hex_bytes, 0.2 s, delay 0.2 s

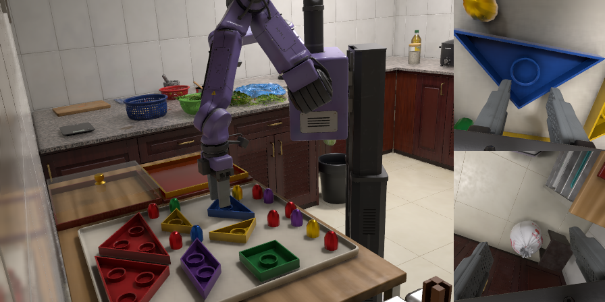R -39 302 1661, 0 100 0, -51 0 -86, 94. L -54 449 997, 0 100 0, 44 0 -90, 45. Base. Camera 502, -2 31 95, 100 8 0

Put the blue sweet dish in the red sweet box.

80080080080080080000082F7F281A80080080085C800800800
